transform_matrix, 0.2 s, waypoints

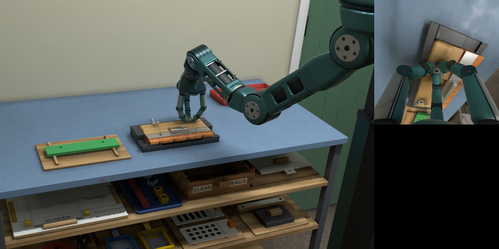R 269 -523 62, 0 1 -100, 13 99 1, 11, tips 0 -12 152, 11 7 151, -13 8 153. Base. Camera 883 921 772, -35 -83 -43, -93 36 7
matrix: -0.992 0.126 -0.003 0.269 0.126 0.992 0.008 -0.523 0.004 0.008 -1.000 0.062; gripper: 0.011; thumb: 0.000 -0.012 0.152; index: 0.011 0.007 0.151; middle: -0.013 0.008 0.153
base: 0.000 0.000 0.000

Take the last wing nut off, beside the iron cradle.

matrix: -0.992 0.124 -0.002 0.270 0.124 0.992 0.004 -0.524 0.003 0.004 -1.000 0.059; gripper: 0.010; thumb: 0.000 -0.013 0.152; index: 0.011 0.007 0.150; middle: -0.014 0.008 0.153
